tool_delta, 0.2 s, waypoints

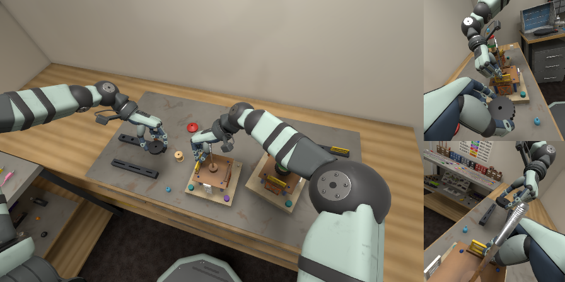R -78 545 296, -21 89 -40, -91 -3 41, 0, tips 13 33 104, 14 44 106, 5 38 55, -8 36 48. L -209 507 327, 9 84 -54, -99 0 -16, 30, tips 13 -9 104, 12 -66 105, 6 -37 55, -8 -35 49. Base. Camera 675, -6 83 55, 100 7 0

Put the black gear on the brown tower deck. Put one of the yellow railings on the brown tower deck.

R498500502501500500500t501507498i501496498m500500500r500499500 L499500500500500500485t500492499i501507499m500500500r500500500
